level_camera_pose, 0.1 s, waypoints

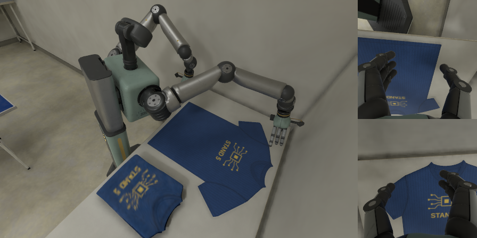R 617 762 608, 25 95 -18, -55 -2 -84, 97, tips 0 -60 146, 23 55 147, 0 55 147, -23 102 129. L 107 777 951, 0 100 0, 56 0 83, 97, tips 0 60 146, 23 -55 147, 0 -55 147, -23 -55 147. Base. Camera 942, 5 74 67, 100 -7 0
R654691402525595482445498416097t500500500i500500500m500500500r500500500 L527694488500600500556500583097t500500500i500500500m500500500r500500500 B500500500

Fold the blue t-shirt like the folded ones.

R654693402524595482445498417087t500504500i500492500m500492500r500499501 L527697487500600499557500582087t500496500i500508500m500508500r500508500
